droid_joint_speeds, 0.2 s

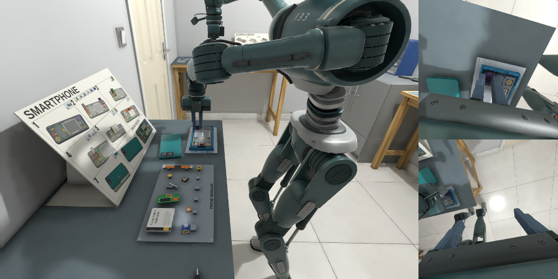R joints -22 124 30 121 119 -78 44, 359 -289 1131, 0 0 -100, 0 -100 0, 110. L joints 82 -1 -106 79 -95 72 -8, 420 -76 888, 0 -1 -100, -100 -1 0, 15. Torso joints 457. Base. Camera 347 716 1280, 3 -86 -50, -100 -3 0

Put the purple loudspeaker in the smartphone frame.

[0.00, 0.00, 0.00, 0.00, 0.00, 0.00, 0.00, 0.00, 0.00, 0.01, 0.00, 0.02, -0.01, -0.02, 0.01, 0.90, 0.000, 0.000, 0.000, 0.00]
